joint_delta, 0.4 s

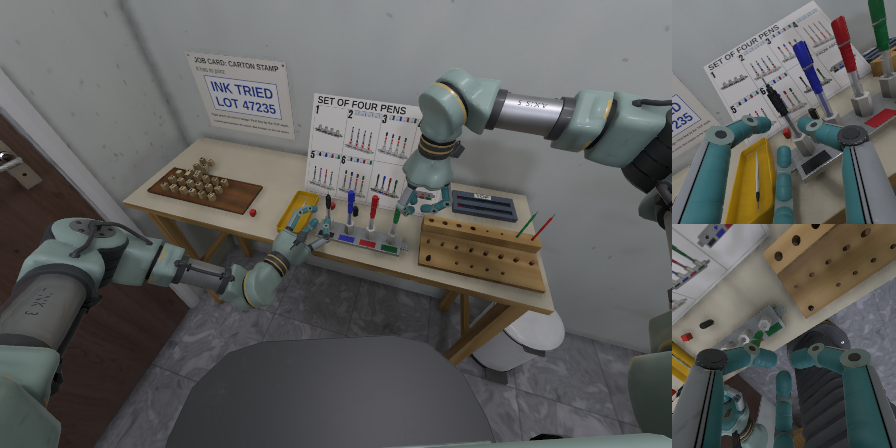R joints 98 39 -97 99 -118 105 21, 513 -203 172, 0 0 -100, -100 -9 0, 18, tips 0 -17 133, 15 8 132, -15 8 133. L joints 72 28 -126 102 -33 -74 -117, 575 21 84, 82 -57 0, -57 -82 0, 36, tips 0 26 147, 22 -13 147, -22 -13 147. Torso joints 362. Base. Camera 105 -4 594, 66 -3 -75, -5 -100 0

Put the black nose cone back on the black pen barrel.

R436592425557481360114499t500500500i500500500m500500500 L500500500498500501501500t500499500i500500500m500500500 B500500500
